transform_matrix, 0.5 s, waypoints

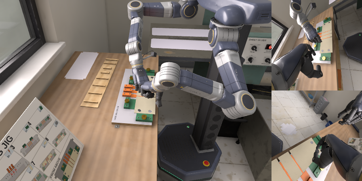R 397 126 912, -1 -1 -100, -18 98 0, 3, tips 18 33 107, 19 58 108, 7 44 68, -10 41 60, -21 40 55. L 391 300 996, 0 0 -100, -25 97 0, 25, tips 16 -19 107, 16 -74 108, 6 -44 74, -10 -40 66, -21 -39 59. Base. Camera 589 978 1578, -14 -79 -60, -99 17 1
right matrix: -0.984 -0.178 -0.009 0.397 -0.178 0.984 -0.006 0.126 0.010 -0.004 -1.000 0.912; gripper: 0.003; thumb: 0.018 0.033 0.107; index: 0.019 0.058 0.108; middle: 0.007 0.044 0.068; ring: -0.010 0.041 0.060; little: -0.021 0.040 0.055
left matrix: -0.967 -0.254 -0.002 0.391 -0.254 0.967 -0.001 0.300 0.002 -0.001 -1.000 0.996; gripper: 0.025; thumb: 0.016 -0.019 0.107; index: 0.016 -0.074 0.108; middle: 0.006 -0.044 0.074; ring: -0.010 -0.040 0.066; little: -0.021 -0.039 0.059
base: 0.000 0.000 0.000

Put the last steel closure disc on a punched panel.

right matrix: -0.966 -0.260 -0.006 0.376 -0.260 0.966 -0.005 0.195 0.007 -0.004 -1.000 0.867; gripper: 0.000; thumb: 0.018 0.035 0.105; index: 0.019 0.054 0.106; middle: 0.007 0.044 0.067
left matrix: -0.967 -0.254 -0.002 0.390 -0.254 0.967 -0.001 0.300 0.002 0.000 -1.000 0.996; index: 0.016 -0.075 0.107
